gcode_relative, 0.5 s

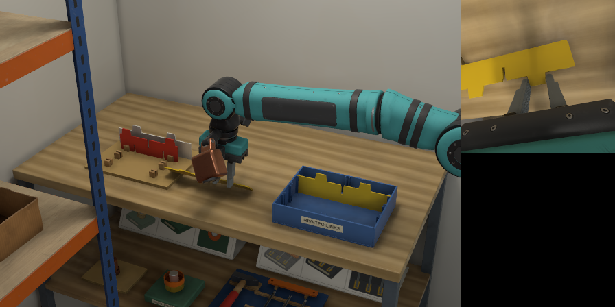R 961 -22 51, 4 -1 -100, -100 -1 -4, 28. Camera 313 1312 944, 37 -79 -48, -91 -42 -2

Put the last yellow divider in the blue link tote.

G91 G1 X-0.1 Y-3.6 Z2.6 A0.0 B0.0 C0.0 S26.9
